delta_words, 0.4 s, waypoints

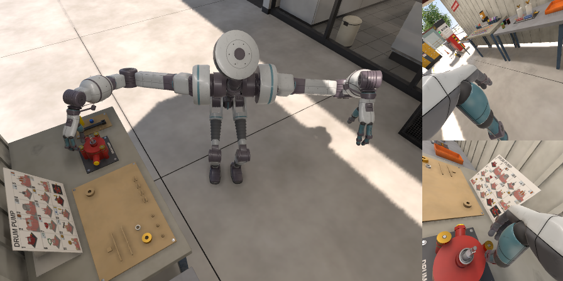R -718 1111 948, -1 100 -5, -30 -5 -95, 36, tips 21 30 153, 33 86 154, 9 86 154. L 704 971 907, 0 100 0, -2 0 100, 119, tips 21 14 152, 30 -130 154, 6 -130 154. Base. Camera 1230, 0 75 66, 100 0 0

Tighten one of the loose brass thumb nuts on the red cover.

R right 8 up 25 ccw 3 close 7t501508499i500497499m500496499 L right 0 B500500500
